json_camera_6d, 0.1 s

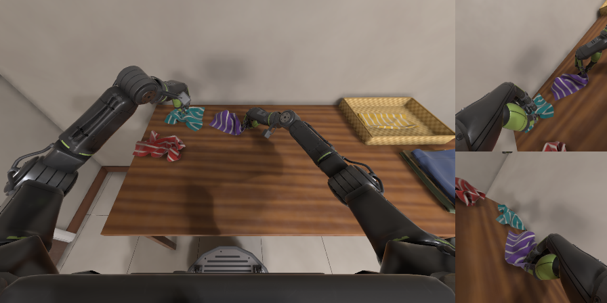R 89 -123 779, -32 32 89, -65 -76 4, 0, tips 15 40 125, 22 51 126, 3 48 126, -13 47 121, -27 49 109. L -157 -157 591, 0 41 91, -31 87 -39, 4, tips 14 -37 125, 21 -57 125, 4 -57 125, -13 -58 122, -28 -59 110. Base. Head 0 52. Camera 1354, 0 -61 -79
{"right": {"position": [0.089, -0.123, 0.779], "rotation": [-0.693, 0.563, -0.450, -0.646, -0.763, 0.041], "gripper": 0.000, "thumb": [0.015, 0.040, 0.125], "index": [0.022, 0.051, 0.126], "middle": [0.003, 0.048, 0.126], "ring": [-0.013, 0.047, 0.121], "little": [-0.027, 0.049, 0.109]}, "left": {"position": [-0.157, -0.157, 0.591], "rotation": [0.950, 0.286, -0.128, -0.314, 0.868, -0.386], "gripper": 0.004, "thumb": [0.014, -0.037, 0.125], "index": [0.021, -0.057, 0.125], "middle": [0.004, -0.057, 0.125], "ring": [-0.013, -0.058, 0.122], "little": [-0.028, -0.059, 0.110]}, "base": [0.000, 0.000, 0.000], "head": [0.000, 0.906]}

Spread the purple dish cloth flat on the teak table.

{"right": {"position": [0.092, -0.125, 0.770], "rotation": [-0.700, 0.554, -0.452, -0.640, -0.766, 0.052], "gripper": 0.000, "thumb": [0.017, 0.061, 0.117], "index": [0.020, 0.040, 0.121], "middle": [0.004, 0.042, 0.123], "ring": [-0.013, 0.047, 0.121], "little": [-0.027, 0.049, 0.109]}, "left": {"position": [-0.157, -0.157, 0.591], "rotation": [0.950, 0.287, -0.127, -0.314, 0.867, -0.387], "gripper": 0.004, "thumb": [0.015, -0.037, 0.125], "index": [0.021, -0.057, 0.125], "middle": [0.004, -0.057, 0.126], "ring": [-0.013, -0.058, 0.122], "little": [-0.028, -0.059, 0.110]}, "base": [0.000, 0.000, 0.000], "head": [0.002, 0.905]}
